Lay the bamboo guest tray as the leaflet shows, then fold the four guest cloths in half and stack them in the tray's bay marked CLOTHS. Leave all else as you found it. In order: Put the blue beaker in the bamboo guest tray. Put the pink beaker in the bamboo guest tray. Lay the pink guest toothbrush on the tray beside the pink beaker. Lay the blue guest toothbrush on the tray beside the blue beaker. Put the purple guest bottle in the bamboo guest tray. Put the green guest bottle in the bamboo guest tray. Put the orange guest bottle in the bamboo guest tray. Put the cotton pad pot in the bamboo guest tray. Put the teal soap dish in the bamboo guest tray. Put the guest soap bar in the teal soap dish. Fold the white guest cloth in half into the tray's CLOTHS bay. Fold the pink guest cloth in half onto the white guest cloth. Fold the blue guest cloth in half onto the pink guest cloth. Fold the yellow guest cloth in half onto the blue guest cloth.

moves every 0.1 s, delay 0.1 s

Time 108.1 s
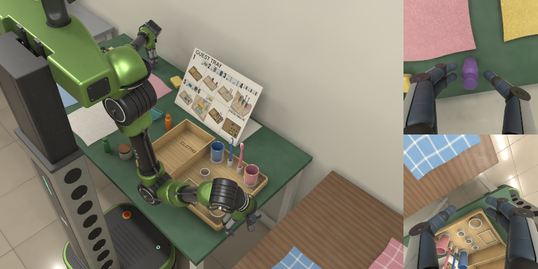C546 R529782416500600500405500468054t500464646i512535646m488535646e457777453 L431812695500600500456500590049t500533646i512468647m488467647e399750603

hold
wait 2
Lt500495500i500505500m500505500
hold
Lt500495500i500505500m500505500
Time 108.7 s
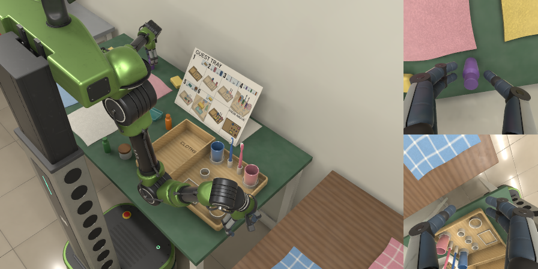C546 R529782416500600500405500468054t500464646i512535646m488535646e457777453 L431812695500600500456500590044t500531646i512470647m488469647e399750603

Lt500495500i500505500m500505500
Lt500495500i500505500m500505500
Lt500495500i500505500m500505500
Lt500495500i500505500m500505500
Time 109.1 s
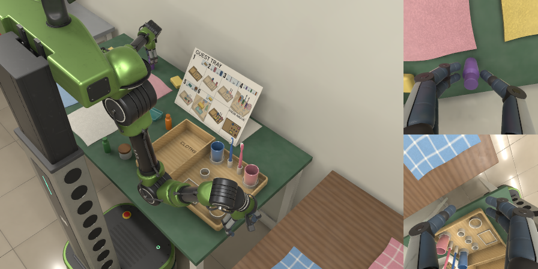C546 R529782416500600500405500468054t500464646i512535646m488535646e457777453 L431812695500600500456500590032t500525646i512476647m488475647e399750603

Lt500495500i500505500m500505500
Lt500494500i500505500m500505500
Lt500499500i500505500m500505500
Lt500497499i500502499m500502499
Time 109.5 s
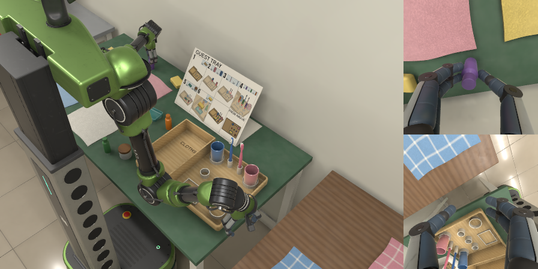C546 R529782416500600500405500468054t500464646i512535646m488535646e457777453 L431812695500600500456500590024t500520646i512480647m488480647e399750603

Lt500493497i500504498m500504498
Lt500488495i500507497m500506497
Lt500488495i500508497m500508497
Lt500489496i500509497
